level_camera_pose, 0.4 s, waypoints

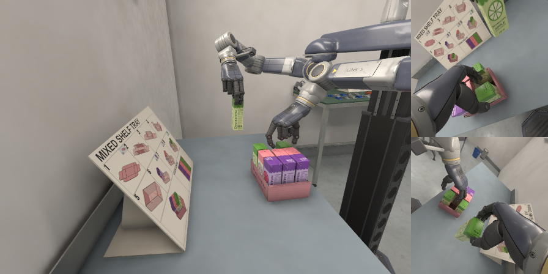R 109 152 749, 0 100 0, 8 0 -100, 43, tips 15 15 125, 24 73 125, 7 72 126, -11 43 56, -22 42 51. L 251 284 620, 5 100 2, 100 -5 7, 62, tips 15 -8 124, 24 -85 126, 7 -85 126, -10 -40 65, -22 -39 59. Base. Camera 1293, -3 37 93, 100 7 0
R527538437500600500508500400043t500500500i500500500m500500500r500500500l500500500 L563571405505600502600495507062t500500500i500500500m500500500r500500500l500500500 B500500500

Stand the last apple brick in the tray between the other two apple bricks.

R544539416500600500508500400028t500512499i499494500m500494499l501499501 L561557392504600501600496508062t500501500r500499501
